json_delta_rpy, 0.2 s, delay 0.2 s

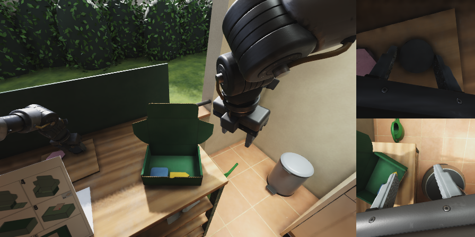R 441 -139 1211, 22 -22 -95, -70 -71 0, 60. L 633 553 883, 26 3 -96, 11 -99 0, 61. Base. Head 3 39. Camera 136 5 1510, 78 4 -63, 5 -100 0

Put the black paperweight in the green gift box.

{"left": {"position": {"x": 0.1, "y": -0.3, "z": 14.0}, "grip": 0.40}}
